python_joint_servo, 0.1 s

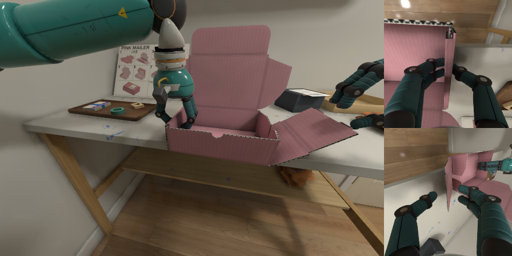R joints 61 91 -47 114 122 -49 -60, 460 -216 910, 14 67 -73, 2 74 68, 40, tips 0 -30 146, 12 27 147, -12 27 147. L joints 75 47 -51 110 -116 99 159, 480 119 830, 14 0 -99, 3 100 1, 3, tips 0 10 142, 12 -11 144, -12 -10 144. Torso joints 426. Base. Head 12 28. Camera 190 19 988, 86 18 -47, 21 -98 0
right.servo_j([1.061, 1.581, -0.816, 1.989, 2.135, -0.852, -1.050])
right.gripper.move(0.040)
right.move_thumb(0.000, -0.030, 0.146)
right.move_index(0.012, 0.027, 0.147)
right.move_middle(-0.012, 0.027, 0.147)
left.servo_j([1.316, 0.824, -0.893, 1.924, -2.021, 1.725, 2.774])
left.gripper.move(0.003)
left.move_thumb(0.000, 0.010, 0.142)
left.move_index(0.012, -0.011, 0.144)
left.move_middle(-0.012, -0.010, 0.144)
torso.move(0.426)
base.move(0.000, 0.000, 0.000)
head.move(0.210, 0.487)

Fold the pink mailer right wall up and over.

right.servo_j([0.957, 1.548, -0.776, 1.857, 2.247, -0.894, -1.330])
right.gripper.move(0.039)
right.move_thumb(0.000, -0.029, 0.146)
right.move_middle(-0.012, 0.028, 0.147)
left.servo_j([1.311, 0.820, -0.901, 1.916, -2.028, 1.719, 2.773])
left.gripper.move(0.000)
left.move_thumb(0.000, -0.011, 0.132)
left.move_index(0.012, 0.006, 0.136)
left.move_middle(-0.012, 0.014, 0.130)
